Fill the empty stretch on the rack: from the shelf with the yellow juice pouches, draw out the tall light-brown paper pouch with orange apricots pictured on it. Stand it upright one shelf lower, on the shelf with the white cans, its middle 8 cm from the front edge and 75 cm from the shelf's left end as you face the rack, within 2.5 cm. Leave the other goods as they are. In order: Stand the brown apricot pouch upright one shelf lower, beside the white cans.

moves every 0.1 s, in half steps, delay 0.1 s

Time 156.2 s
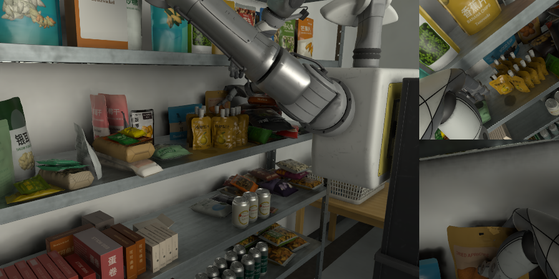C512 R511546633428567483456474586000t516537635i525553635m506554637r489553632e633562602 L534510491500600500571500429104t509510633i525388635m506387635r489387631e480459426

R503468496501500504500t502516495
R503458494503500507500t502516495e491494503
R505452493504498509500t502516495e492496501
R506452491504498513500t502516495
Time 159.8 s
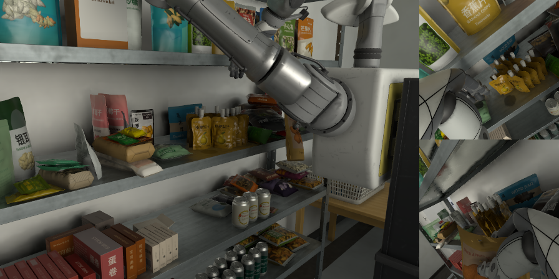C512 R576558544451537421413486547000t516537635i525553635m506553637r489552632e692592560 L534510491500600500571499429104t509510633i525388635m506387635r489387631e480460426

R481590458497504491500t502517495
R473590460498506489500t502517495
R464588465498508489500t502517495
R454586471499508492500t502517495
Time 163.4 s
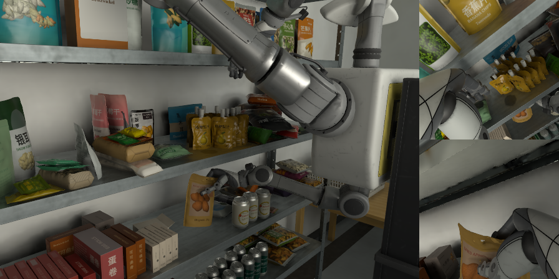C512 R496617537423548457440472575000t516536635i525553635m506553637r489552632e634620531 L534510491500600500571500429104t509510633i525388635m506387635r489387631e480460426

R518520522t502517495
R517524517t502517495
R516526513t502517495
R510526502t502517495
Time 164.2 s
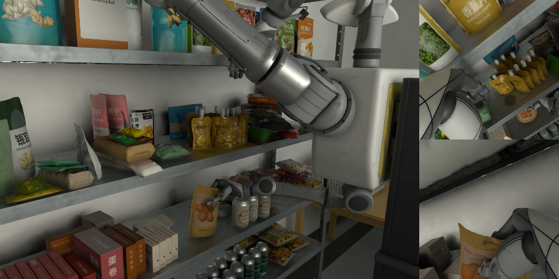C512 R500628539423548457440472575000t516536635i525553635m506553637r489552632e640619537 L534510491500600500571500429104t509510633i525388635m506387635r489387631e480460426

Rt502517495
R502500498t502517495
Rt502517495
Rt502517495
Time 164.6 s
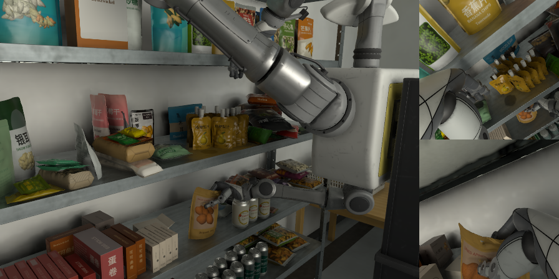C512 R499629538423548457440472575000t516537635i525553635m506553637r489552632e639620535 L534510491500600500571500429104t509510633i525388635m506387635r489387631e480460426

Rt502517495
Rt502517495
Rt502517495
Rt502517495
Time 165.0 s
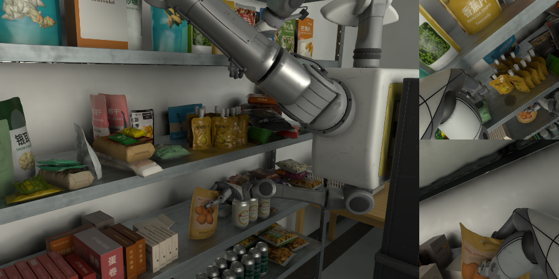C512 R499629538423548457440472575000t516537635i525553635m506553637r489552632e639620535 L534510491500600500571500429104t509510633i525388635m506387635r489387631e480460426

Rt502517495
Rt502517495
Rt502517495
Rt502517495
Rt501514495i499495498m500496497r500501500
Rt500503498i501510502m501508499r500512501
Rt498488499i501523501m501521500r500523501
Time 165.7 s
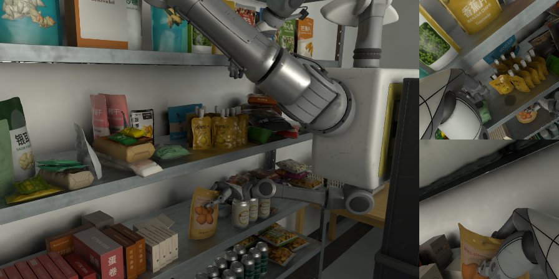C512 R499629538423548457440472575000t516537635i525553635m506554637r489553632e639620535 L534510491500600500571500429104t509510633i525388635m506387635r489387631e480460426

Rt497481499i501526500m500524500r500527501
Rt497481500i499519499m499516499r500516499
Rt498490500i499511499m500511499r500509498
Ri499504499m500505499
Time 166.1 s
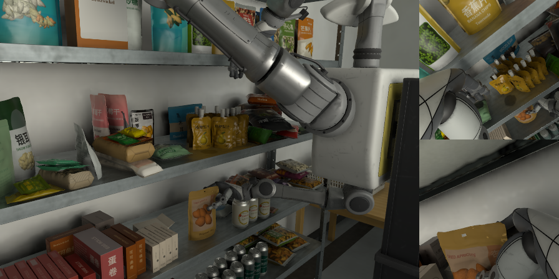C512 R499629538423548457440472575043t513520634i525580636m506579636r489580632e639620535 L534510491500600500571500429104t509510633i525388635m506387635r489387631e480460426

hold
Rt500501500r500501500
hold
hold
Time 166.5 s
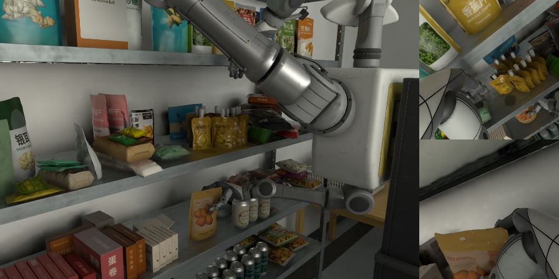C512 R499629538423548457440472575049t513518634i525583635m506583635r489583631e639620535 L534510491500600500571500429104t509510633i525388635m506387635r489387631e480460426

hold
hold
hold
hold
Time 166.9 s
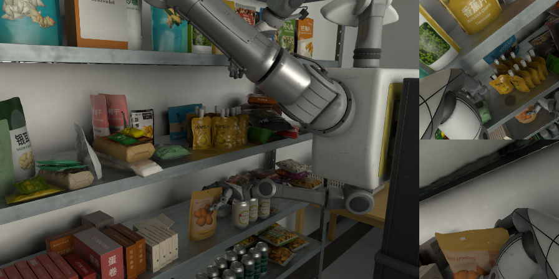C512 R499629538423548457440472575048t513519634i525583635m506583635r489583631e639620535 L534510491500600500571500429104t509510633i525388635m506387635r489387631e480460426

hold
R506496503
R517490509500502500500
R531482518500504502500e525500494
R546472525499504504500e539498497
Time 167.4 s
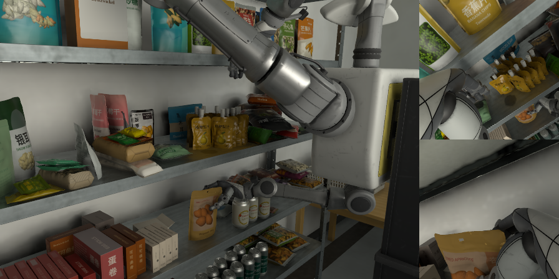C512 R501628539423548458441473576048t513519634i525583635m506583635r489583631e641620535 L534510491500600500571500429104t509510633i525388635m506387635r489387631e480460426

R559468531499506506500e553496501
R569466533499508506500
R576468530499508506500
R582472521499506506500
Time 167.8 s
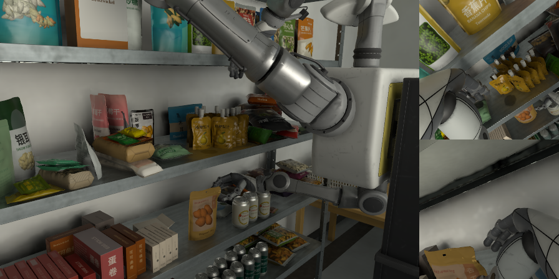C512 R517620547419544462447471579048t513519634i525583635m506583635r489583631e656619534 L534510491500600500571500429104t509510633i525388635m506387635r489387631e480460426

R585476511499506506500
R585480501499506508500
R587484493499508508500
R588490486499506506500
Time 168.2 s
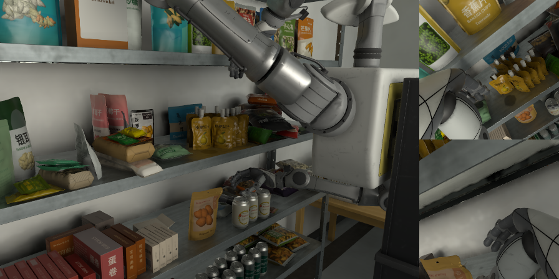C512 R533616548416541466452469582048t513519634i525583635m506583635r489583631e669616532 L534510491500600500571499429104t509510633i525388635m506387635r489387631e480460426

R587492479499506506500
R586494475497506506500
R581496470497504504500
R573494467497504504500
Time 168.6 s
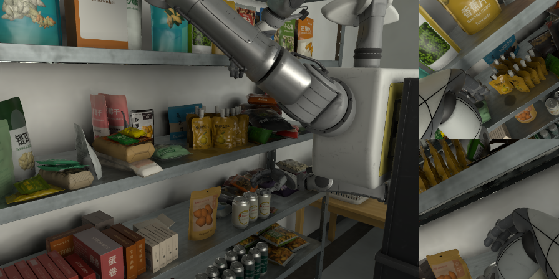C512 R551615544413538469457469585048t513519634i525583635m506583635r489583631e689609524 L534510491500600500571500429104t509510633i525388635m506387635r489387631e479460426

R565494469
R554494473500502502500
R536494478500502502500
hold
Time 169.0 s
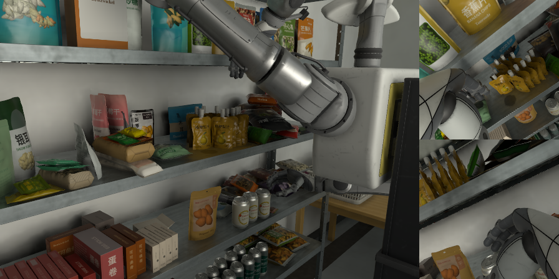C512 R564613538411537471459469586048t513519634i525583635m506583635r489583631e703601519 L534510491500600500571500429104t509510633i525388635m506387635r489387631e479460426

R503498496
R500500498
hold
hold
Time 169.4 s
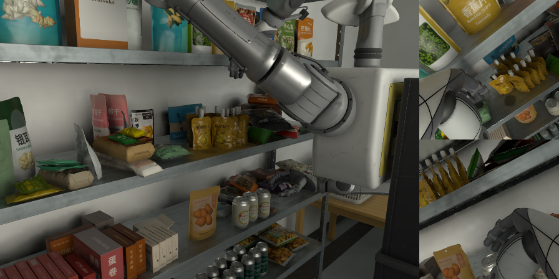C512 R565613538411536471460469586048t513519634i525583635m506583635r489583631e704599517 L534510491500600500571499429104t509510633i525388635m506387635r489387631e479460426

hold
R502500498
hold
hold
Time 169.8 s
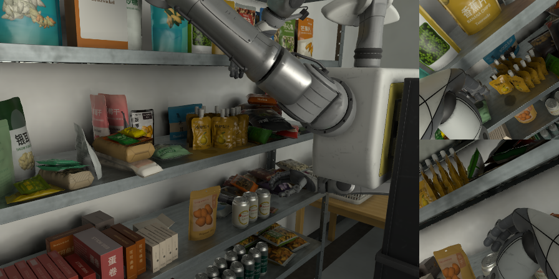C512 R565613538411536471460469586048t513519634i525583635m506583635r489583631e705599518 L534510491500600500571500429104t509510633i525388635m506387635r489387631e479460426

hold
hold
hold
hold
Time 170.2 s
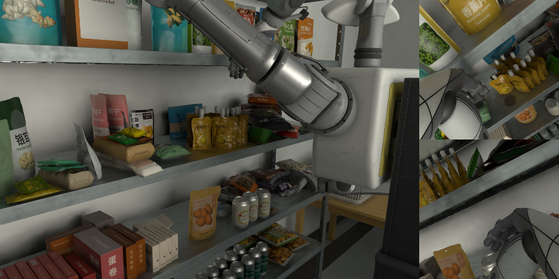C512 R565613538411536471460469586048t513519634i525583635m506583635r489583631e705599518 L534510491500600500571500429104t509510633i525388635m506387635r489387631e479460426

hold
hold
hold
hold
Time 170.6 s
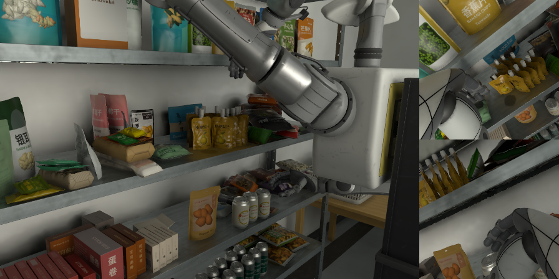C512 R565613538411536471460469586048t513519634i525583635m506583635r489583631e705599518 L534510491500600500571500429104t509510633i525388635m506387635r489387631e479460426

done
